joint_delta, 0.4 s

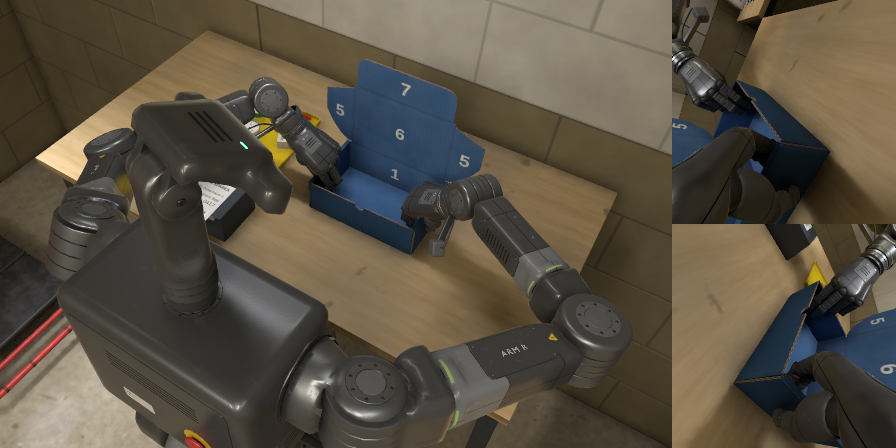R joints 80 38 -88 94 85 -47 -42, 525 -76 905, 34 -6 -94, 3 100 -5, 10, tips 14 43 124, 23 68 124, 6 68 125, -10 43 56, -22 42 50. L joints 59 42 -54 87 91 -70 -76, 526 171 903, 34 -3 -94, 21 98 5, 10, tips 18 -39 124, 23 -65 125, 6 -61 125, -10 -43 56, -22 -42 51. Torso joints 304. Base. Camera -247 -356 1870, 54 35 -77, 54 -84 0

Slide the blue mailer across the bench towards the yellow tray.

R500500500500500500500530t501479500i500511501m500509501r500498505l500498504 L500500500500500500500539t497525501i500479501m500481501r501503505l500502505
